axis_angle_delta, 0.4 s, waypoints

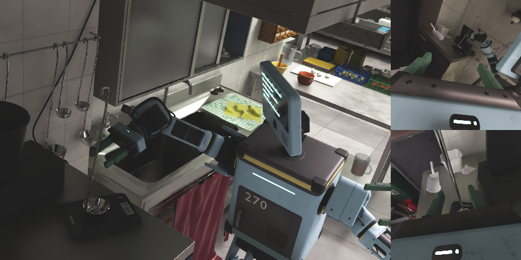R 646 -337 225, 92 -13 -37, -13 -99 1, 56. L 274 346 257, 63 -77 -7, -74 -62 26, 110. Camera 1466 417 936, -77 -44 -46, -56 81 17

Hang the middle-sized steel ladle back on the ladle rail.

right position: -2.7 0.3 0.1; rotation: 0.33 0.94 0.03 0.2
left position: 0.0 0.0 0.0
